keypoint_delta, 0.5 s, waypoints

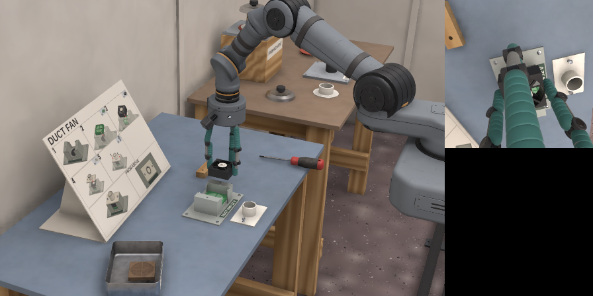R 23 879 1633, -1 100 1, 99 0 11, 70. Base. Camera 1792, 1 45 89, 100 -2 0

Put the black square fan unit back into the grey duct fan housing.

R477508452512501498493500496 B500501500
